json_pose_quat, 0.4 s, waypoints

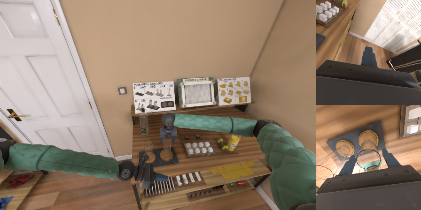R 643 -207 173, 0 0 -100, -15 -99 0, 78. L 406 -123 192, -23 -91 -35, -94 12 31, 0. Base. Camera 153 -22 801, 83 -19 -52, -22 -97 0
{"right": {"position": [0.643, -0.207, 0.173], "rotation": [0.001, -0.997, 0.076, -0.002], "gripper": 0.078}, "left": {"position": [0.406, -0.123, 0.192], "rotation": [0.504, 0.605, -0.554, 0.271], "gripper": 0.000}, "base": [0.000, 0.000, 0.000]}

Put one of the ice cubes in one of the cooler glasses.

{"right": {"position": [0.634, -0.246, 0.223], "rotation": [0.001, -0.997, 0.072, 0.001], "gripper": 0.044}, "left": {"position": [0.407, -0.121, 0.192]}, "base": [0.000, 0.001, 0.000]}
